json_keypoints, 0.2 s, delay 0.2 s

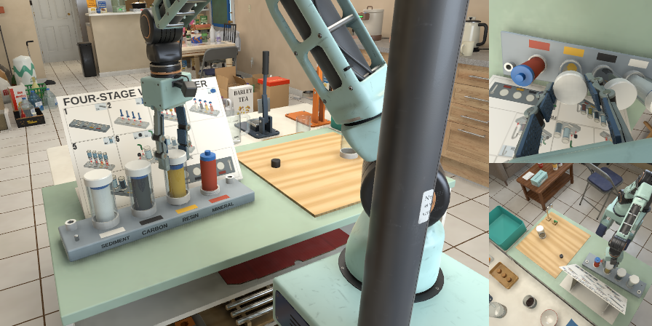R 513 169 147, 1 0 -100, -49 87 0, 55. Base. Camera -300 415 483, 81 -43 -39, -47 -88 -2
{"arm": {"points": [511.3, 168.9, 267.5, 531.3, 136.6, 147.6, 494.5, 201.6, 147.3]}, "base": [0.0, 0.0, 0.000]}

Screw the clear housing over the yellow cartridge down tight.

{"arm": {"points": [511.0, 168.0, 267.4, 498.8, 138.7, 147.2, 524.6, 198.4, 147.6]}}
